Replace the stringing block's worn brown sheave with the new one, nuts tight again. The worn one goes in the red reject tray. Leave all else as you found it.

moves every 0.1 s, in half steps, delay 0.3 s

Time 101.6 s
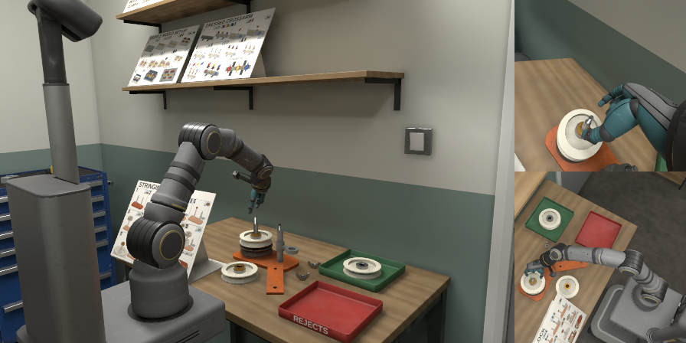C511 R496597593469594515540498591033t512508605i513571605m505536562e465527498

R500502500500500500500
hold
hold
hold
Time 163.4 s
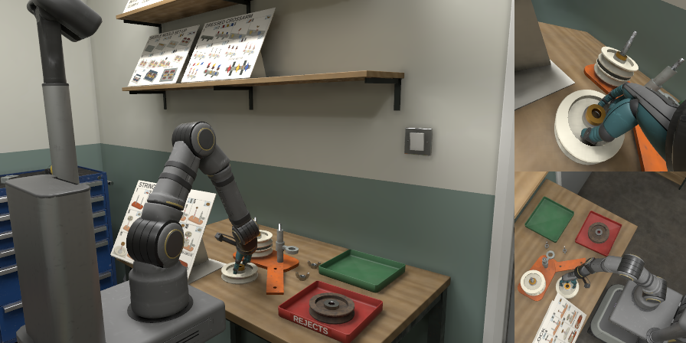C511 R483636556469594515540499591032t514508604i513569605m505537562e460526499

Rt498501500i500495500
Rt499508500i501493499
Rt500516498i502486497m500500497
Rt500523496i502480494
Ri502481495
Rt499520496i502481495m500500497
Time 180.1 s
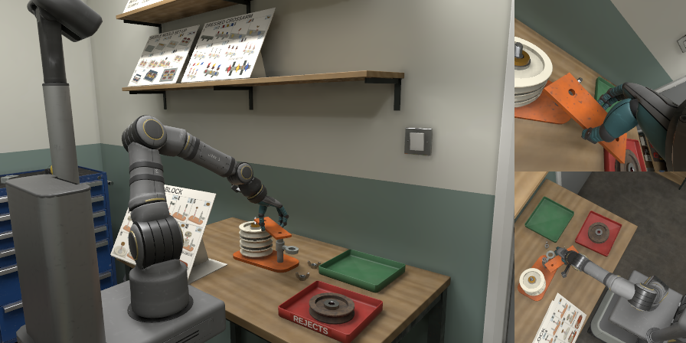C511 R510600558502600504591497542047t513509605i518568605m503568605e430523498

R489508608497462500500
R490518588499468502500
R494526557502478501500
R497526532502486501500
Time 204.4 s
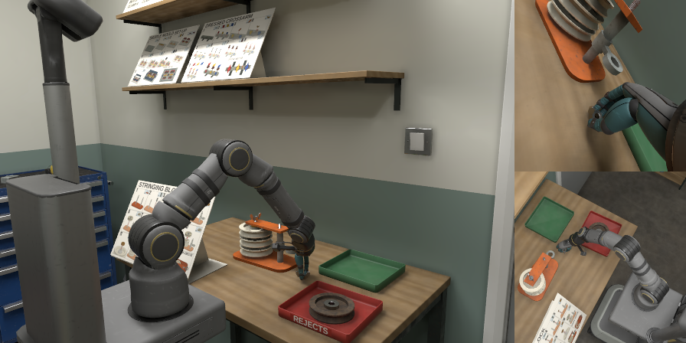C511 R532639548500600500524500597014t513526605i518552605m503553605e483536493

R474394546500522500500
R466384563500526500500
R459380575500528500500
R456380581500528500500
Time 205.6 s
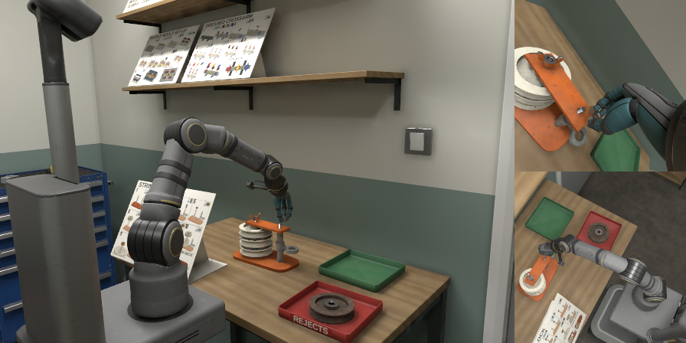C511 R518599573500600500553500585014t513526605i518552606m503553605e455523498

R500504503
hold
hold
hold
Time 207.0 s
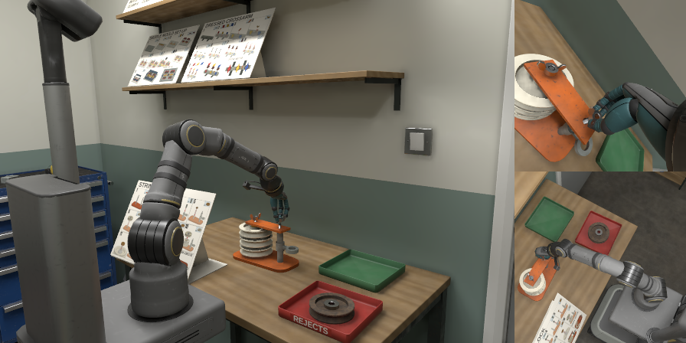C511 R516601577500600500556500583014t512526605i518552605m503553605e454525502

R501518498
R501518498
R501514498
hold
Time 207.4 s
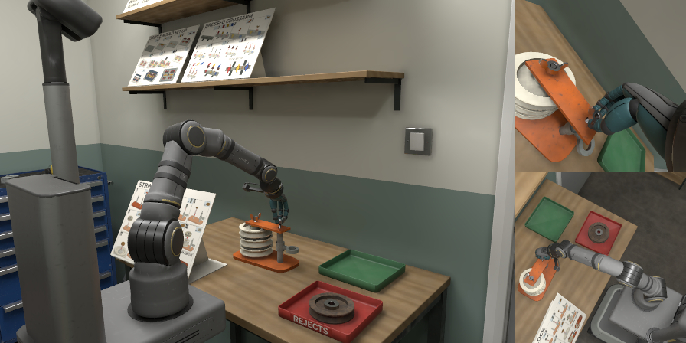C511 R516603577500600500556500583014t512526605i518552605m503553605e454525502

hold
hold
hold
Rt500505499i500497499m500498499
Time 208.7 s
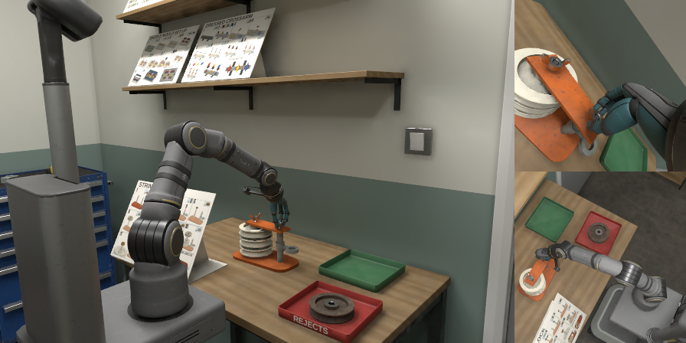C511 R516605577500600500556500583020t512523605i518555606m503556606e455526502

hold
hold
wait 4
R500494500
R501486498
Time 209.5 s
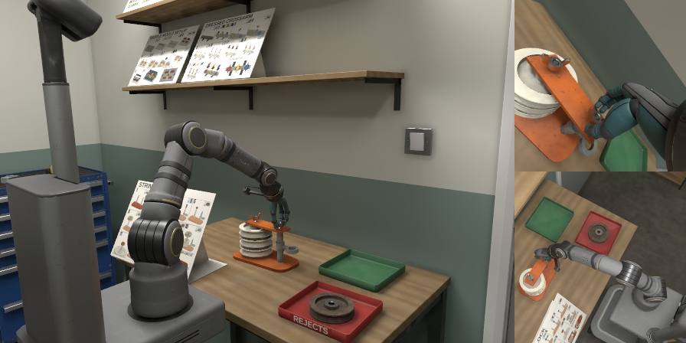C511 R516605577500600500556500583033t513516605i518562606m504562606e455526502

R501470498
R501450498496500502500
R501436493491500505500e483494496
R503430481485500508500e485496496
R502440466481500513500
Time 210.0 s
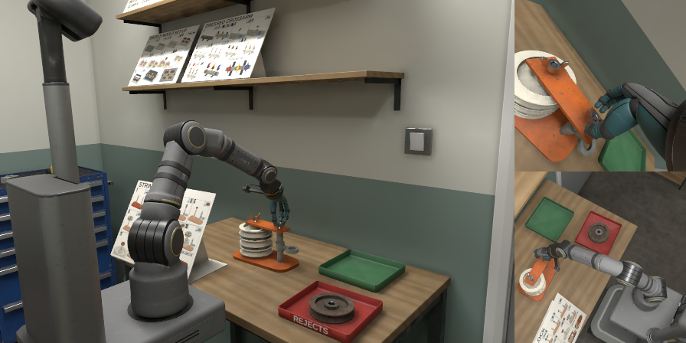C511 R516603577500600500556500583033t513516605i518562606m504562606e454525502

R503462453481500513500
R504484451483500512500
R503500459487500510500
R503506471
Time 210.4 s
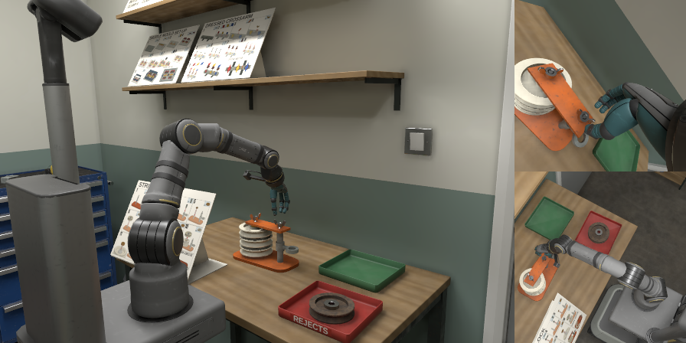C511 R516593574495600493555508583033t513516605i518562606m504562606e452525501

R501504483495500503500
R501502493
hold
hold
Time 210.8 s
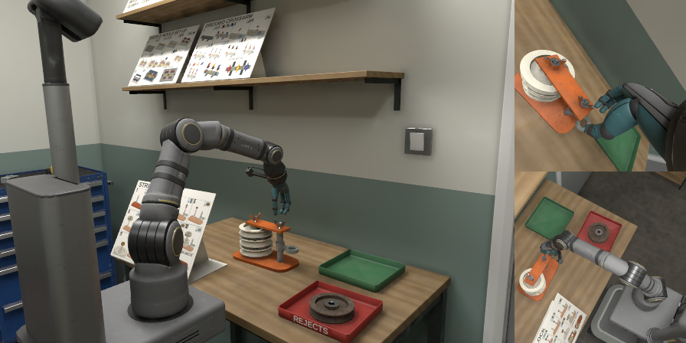C511 R516593568491599487555516582033t513516605i518562606m504562606e453524500

Ri500501500
Rt513505500i500508500m500504501
Rt534523494i501528496m499522502
Rt544541481i503544488m500543497
Rt533554467i504548478m500555485
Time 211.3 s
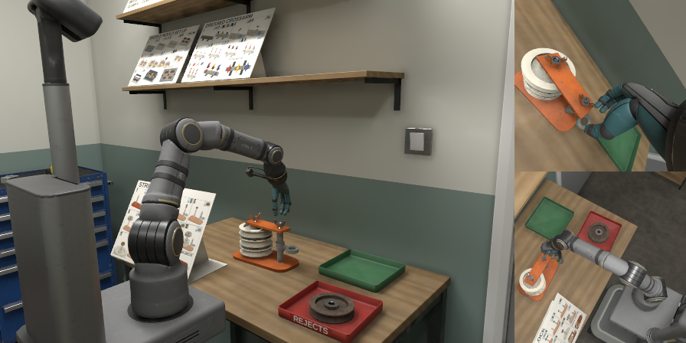C511 R516593567490598486555517582033t513516605i518562606m504562606e453524500

Rt504555461i503530483m500547477
Rt490537473i502514489
Rt490515489i501505495m500508493
Rt495502501i501500500m500492507
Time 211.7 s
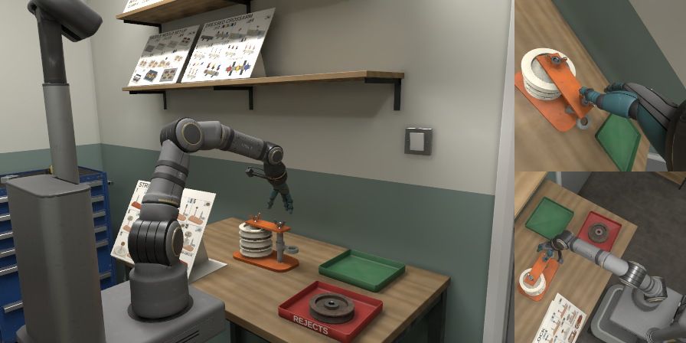C511 R516593567490598486555517582040t558550590i520603596m503601605e453524500

Rt496494509i501492507m500454520
Rt490489513i502482513m501417500
Rt481485513i502480514m501419465
Rt481487508i501484509m501449451
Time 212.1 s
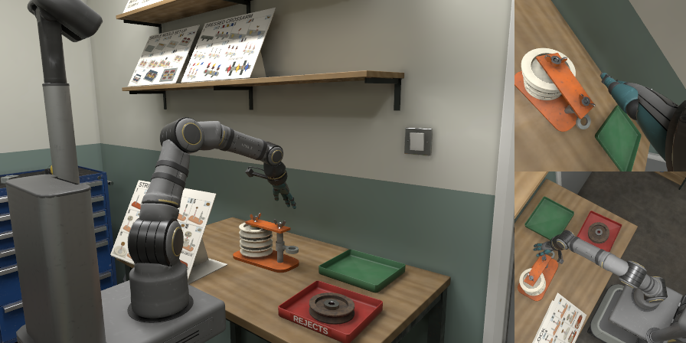C511 R516593567490598486555517582023t551584565i523617585m503622592e453524500

Ri500491505m500484464
Rt493495500i500494502
Rt498498499m500500494
R501502498t500498501i500498501m500501495
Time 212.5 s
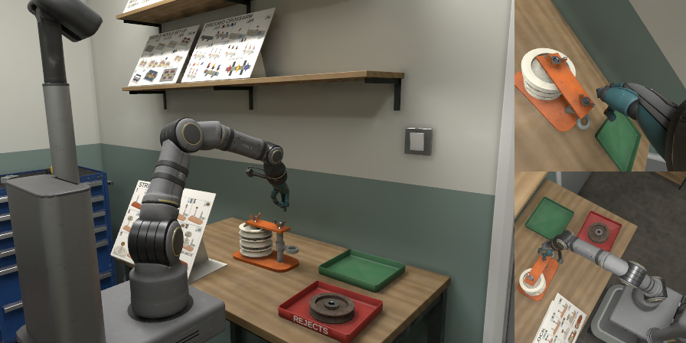C511 R516593567490598486555517582000t531569579i524596600m504534564e453524500

R501510498t500499500
R501522498
R501536498
R503548500
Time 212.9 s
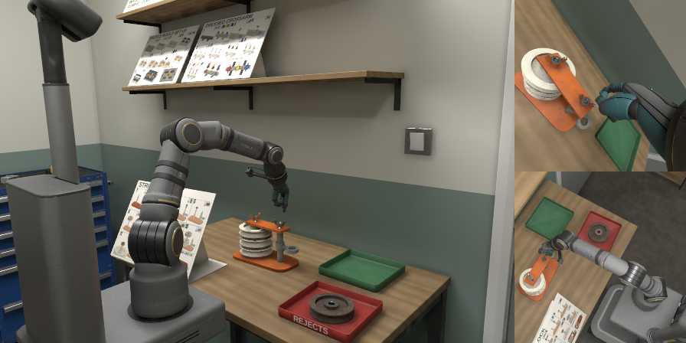C511 R516593567490598486555517582000t528567579i524592602m504533555e453524500

R502548501
R501540498
R505524491
R507512482
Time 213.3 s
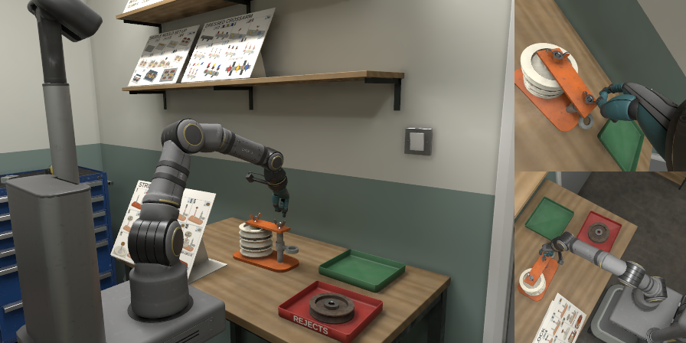C511 R516598567490598486555517582000t527566579i524592602m504534554e453524500

R508504475
R504502470
R497500466
R485500462
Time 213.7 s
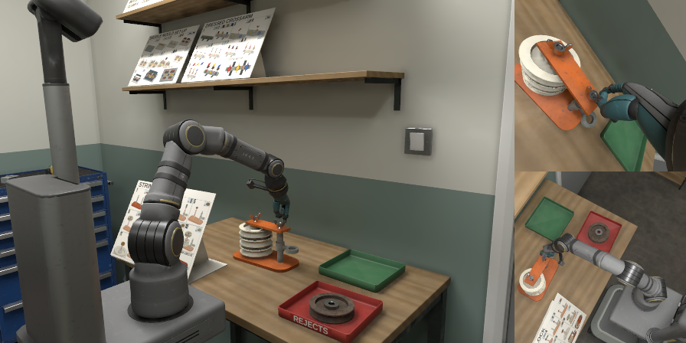C511 R517603566490598486555517582000t527566579i524592602m504534554e454525501

R467500465
R450500476
R440500507i499497501
R442500538i500496501
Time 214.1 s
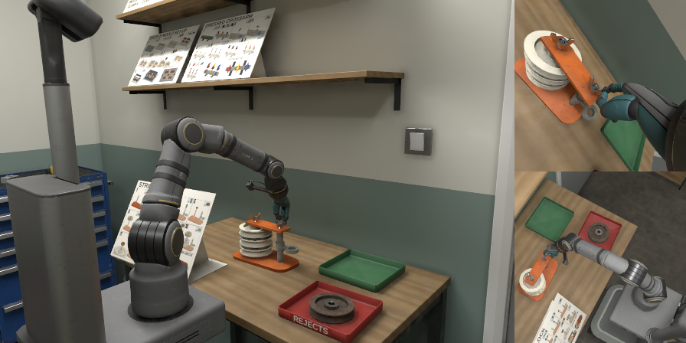C511 R516603562490599486555517582000t527566579i525594601m504534554e454523498

R472500562
R508500572i502497501
R549500551i502499500
R571502517i502500500
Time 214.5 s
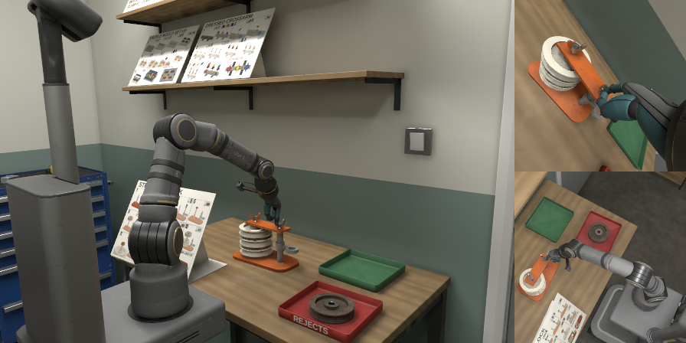C511 R509603561491599486555517582000t527566579i522593602m504534554e450520495

R565502471i502502499
R541502438i501503499
R500502428i499503499e488470459
R460500438i499501500
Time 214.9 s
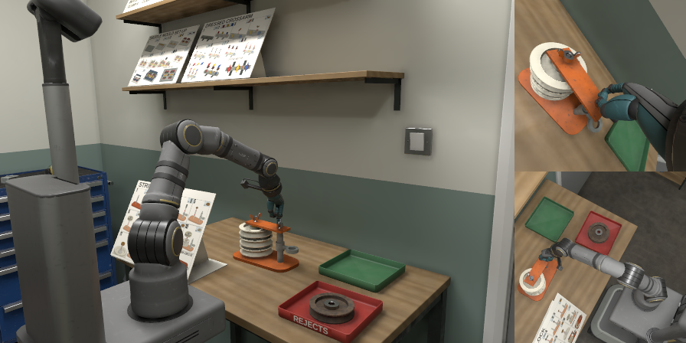C511 R512603569490598485555518582000t527566579i524587603m504534554e452525501

R435500478i498500501
R431500518i498500501
R458502554i499498501
R492502572i501497501
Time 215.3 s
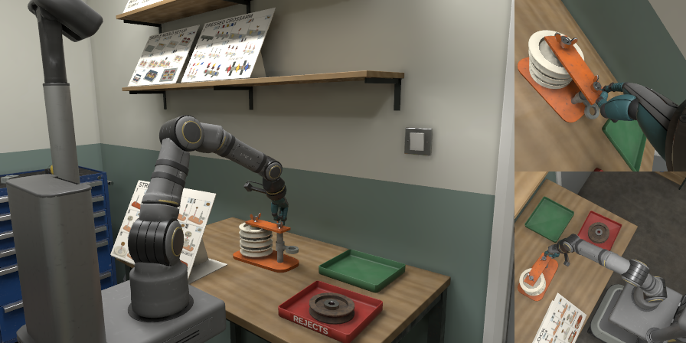C511 R514603560491599486555517582000t527566579i525595600m504534554e453522497

R537502559
R565500531i502501500
R568500484i502503499
R552502447
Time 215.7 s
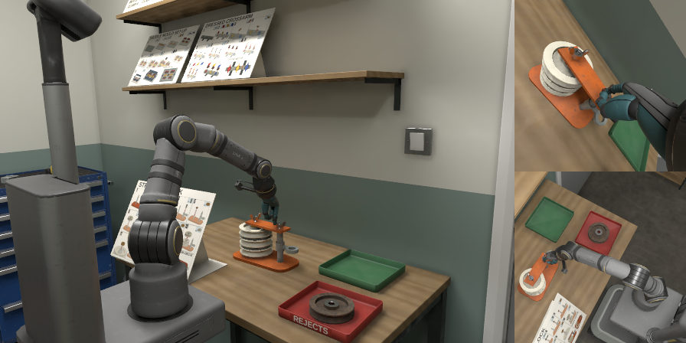C511 R508603566490598485555517582000t527566579i522590603m504534554e449522498

R512502429
R472500433i498502499
R441500464
R429500504i497498501
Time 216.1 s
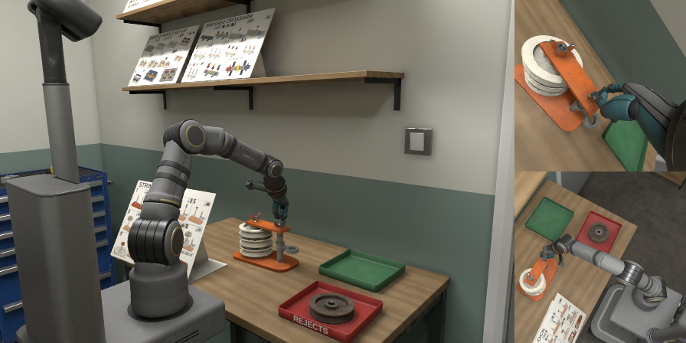C511 R516604565490598485554517582000t527566579i527593602m504534554e454525501

R447500545
R479502569i501496502
R523502566i503496501
R557502544
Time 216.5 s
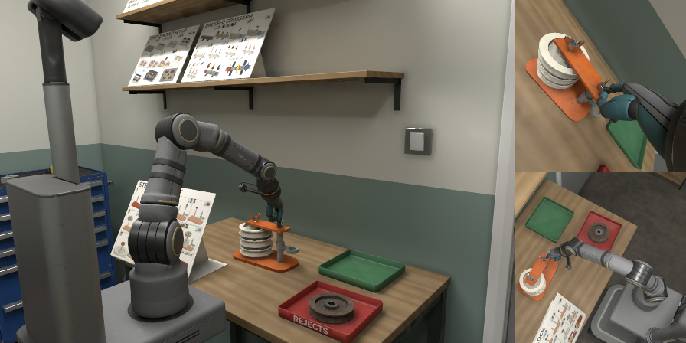C511 R509604560491599486555517582000t527566579i522596601m504534554e451520495

R568502499i503501499
R560502459i502504499
R525500432i501505499e501482467
R486500426i499502499
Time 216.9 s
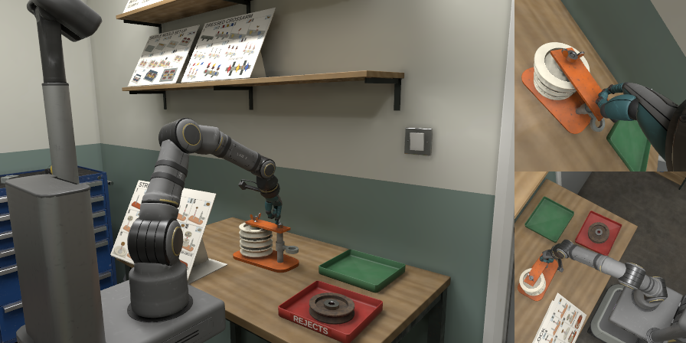C511 R512604569490598485555518582000t527566579i524588603m504534554e452524501

R450500453i498500500
R430500491
R441500534i498498501
R468502564i500497501
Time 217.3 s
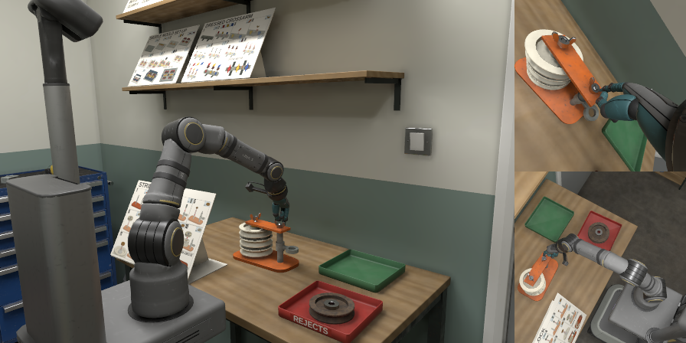C511 R515604561491599486554517582000t527566579i526596600m504534554e454523498

R511502569i501497501
R549502554i502499501
R566502511i502500500
R565502471i502502499
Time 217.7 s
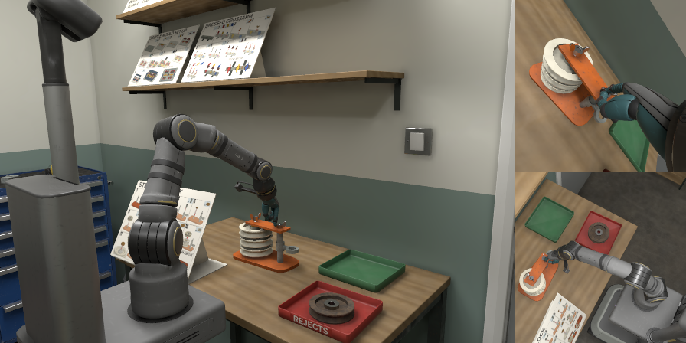C511 R507604564490598486555517582000t527566579i522591602m504534554e450521496

R539500444
R510500438i499503499
R485498449
R475500464i498499501
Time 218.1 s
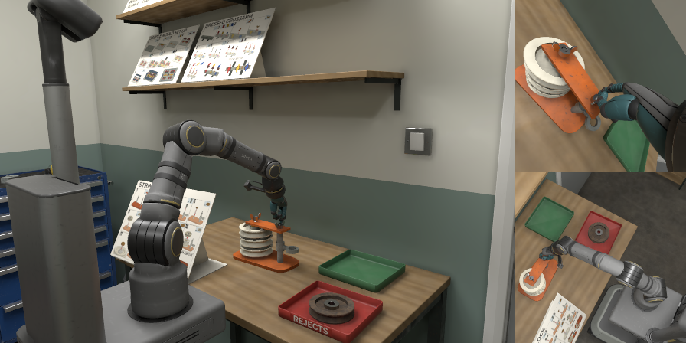C511 R514604568490598485554518582000t527566579i526589603m504534554e454525502

R478500479i497498501
hold
Ri499496502
Ri500494503
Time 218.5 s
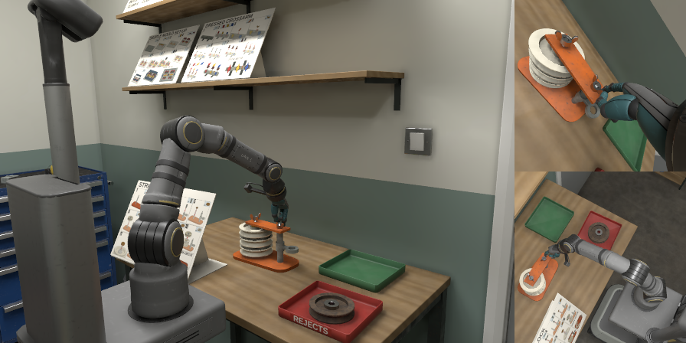C511 R514604560490599486555517582000t527566579i525598599m504534554e453522496

R495500496i500493503
Ri500491504
Ri501490505
R490500497i501490505
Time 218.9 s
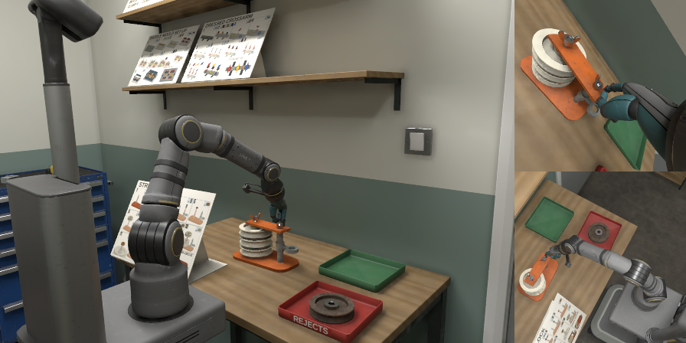C511 R514604559491599486555517582000t527566579i523600598m504534554e453521495

R484500497i501489505
R483500496i501487505
Ri501486505
Ri502485505
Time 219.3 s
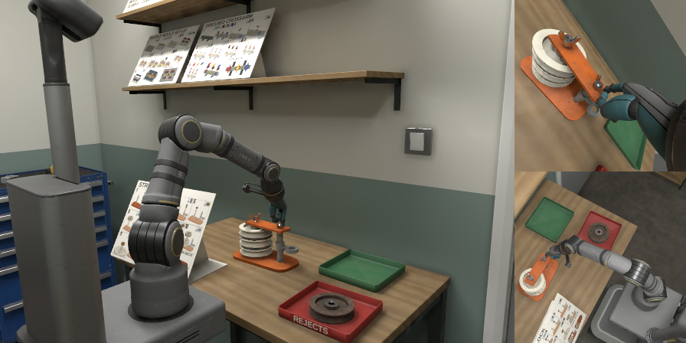C511 R513604559491599486555517582000t527566579i524599599m504534554e453521495

Ri502485505
Ri503485505
Ri503484505
hold
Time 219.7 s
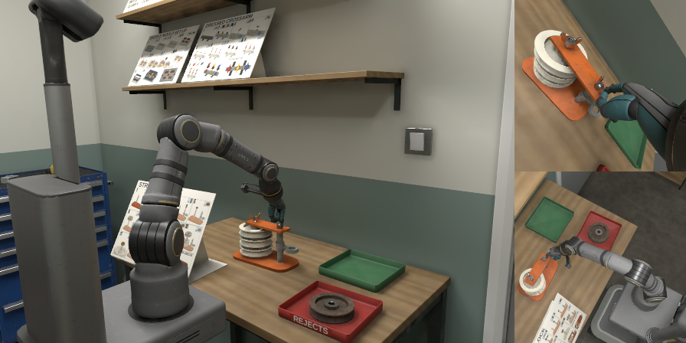C511 R512604559491599486556517581000t527566579i522596601m504534554e452521495

Ri503484504
R495500496
R507498498i504484504
R511490499
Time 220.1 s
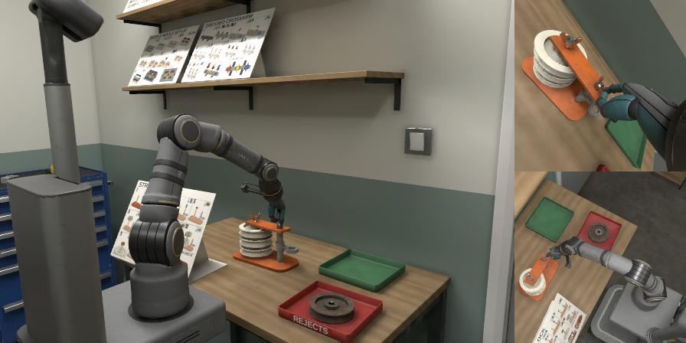C511 R512604559491599486556517581000t527566579i523594601m504534554e452521495

R510478498
R504460501i502490502
R502436501i501494501
R489428517i499507499
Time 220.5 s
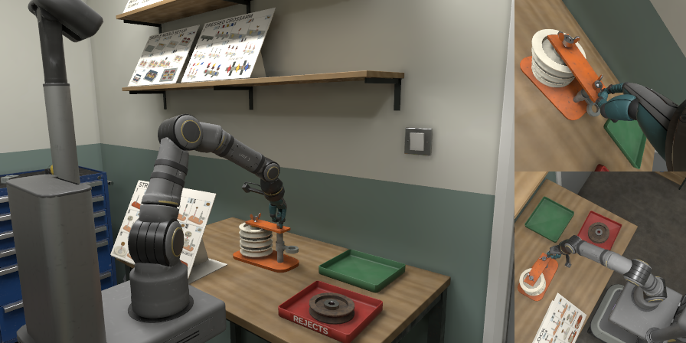C511 R514604559490598486556517581000t527566579i525583605m504534554e452521495

R467440546i498511498
R443462578i498511497e474508528
R427482598i499508498
R422496604i500506498
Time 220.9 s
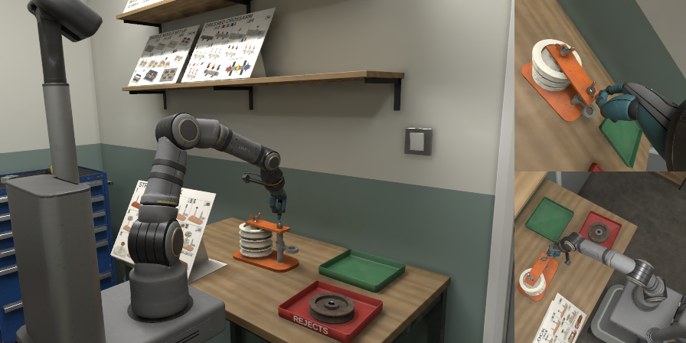C511 R513595560490599486555517582000t527566579i526580605m504534554e452520493

R424502601
R432506592
R443506578
R455506561
